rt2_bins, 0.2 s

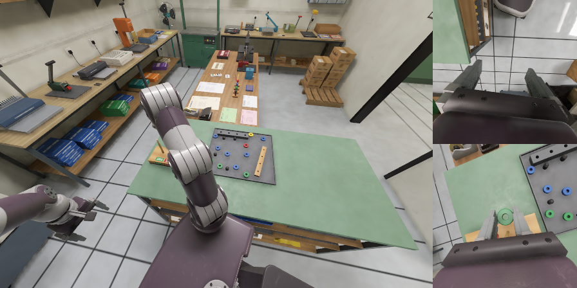R 407 -525 201, 5 -56 -82, -100 -9 0, 35. L 435 13 212, 0 0 -100, -11 99 0, 94. Base. Head -65 50. Camera -25 -72 802, 27 -58 -77, -90 -43 0

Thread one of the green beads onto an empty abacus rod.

0 159 151 132 128 128 138 255 128 128 128 128 128 128 0 128 128 128 128 128
